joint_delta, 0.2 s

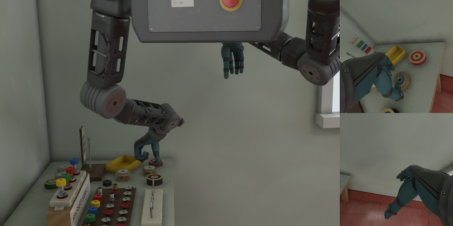R joints 42 2 -56 96 5 -96 56, 525 74 367, 0 0 -100, 100 0 0, 96, tips 15 -12 123, 21 106 124, 4 106 125, -13 107 122. L joints 2 17 -18 77 -21 -74 96, 449 361 35, 0 0 -100, -32 -95 0, 27, tips 16 -18 106, 16 -76 107, 6 -43 74, -10 -40 66. Torso joints 595. Base. Camera -1081 -275 591, 92 33 -21, 33 -94 -3

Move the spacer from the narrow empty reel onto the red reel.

L506494497478495514508501t500499500i500500500m500500500r500500500 B500500500
